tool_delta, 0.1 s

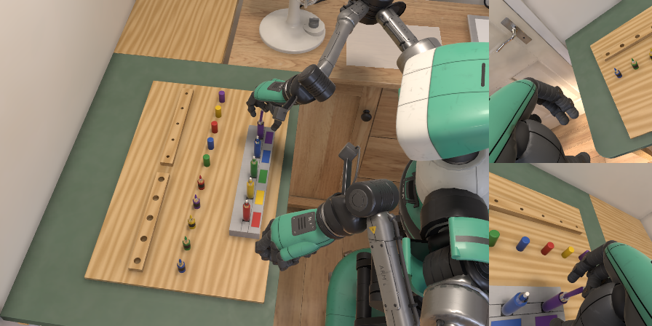R 45 997 884, -7 100 5, -78 -9 62, 31, tips 15 15 125, 15 78 125, 6 43 72, -10 41 65, -22 40 58. L 76 841 442, 0 100 1, 100 0 -1, 42, tips 15 -18 124, 23 -75 125, 6 -75 125, -10 -40 66, -21 -39 59. Base. Camera 1121, 0 80 60, 100 0 0

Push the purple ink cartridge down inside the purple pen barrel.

R500498518501500500501t500500500i500500501m500500502r500499501l500499501 L500499500500500500500t500501500i500500500m500500500r500500500l500500500 B500500500
